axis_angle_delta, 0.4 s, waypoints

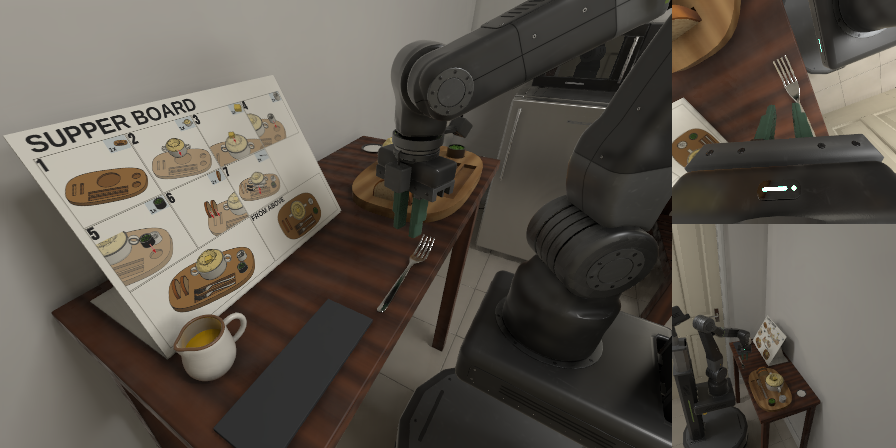R 296 102 72, 0 -1 -100, -96 29 -1, 23. Base. Camera 122 530 365, 50 -67 -54, -81 -59 -2

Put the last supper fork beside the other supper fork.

position: -2.2 3.5 -1.8; rotation: 0.02 0.02 1.00 19.1
base: 0.0 0.0 0.0
